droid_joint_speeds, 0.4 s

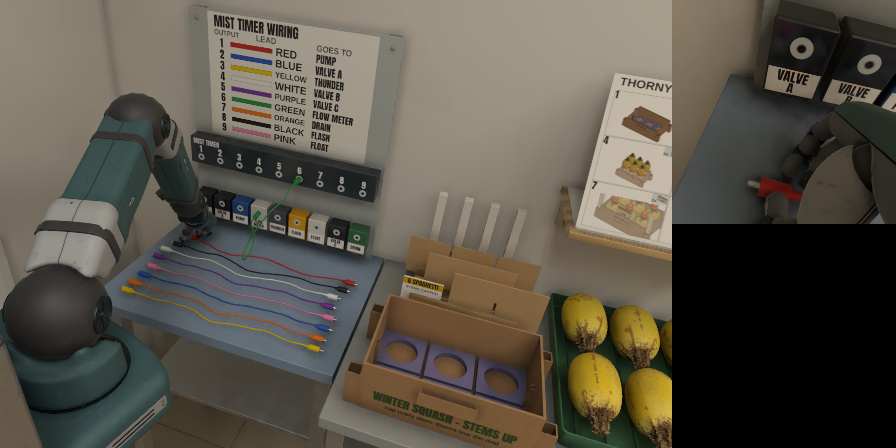R joints -29 61 85 -4 44, 632 359 -1, -8 43 -90, 99 -8 -13, 10, tips 18 29 106, 18 64 108, 7 44 74. Torso joints 705. Camera -190 -500 779, 76 39 -52, 50 -86 9

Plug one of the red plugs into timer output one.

[0.00, 0.03, 0.07, -0.30, -0.10, 0.89, 0.000, 0.000, 0.000, -0.001, 0.003, 0.001, 0.000, 0.000, 0.000, 0.000]
